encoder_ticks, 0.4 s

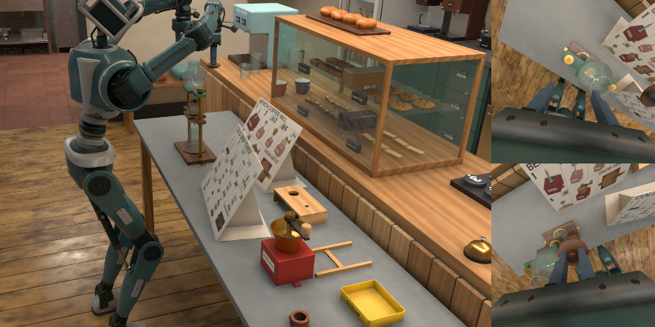R joints 124 11 -100 71 122 -98 76, 472 -25 459, 0 -1 -100, -29 -96 1, 20. L joints 126 37 -94 95 -59 105 -105, 413 152 477, 1 -1 -100, 24 -97 1, 69. Torso joints 430. Base. Camera -422 -1993 982, 43 80 -42, 89 -46 3
3459,2174,909,2857,3440,929,2916,20,3485,2465,982,3129,1377,3237,858,69,430,0,0,2048

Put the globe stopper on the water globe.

3491,1999,949,2709,3484,890,2968,12,3472,2667,960,3278,1332,3244,800,69,430,0,0,2048
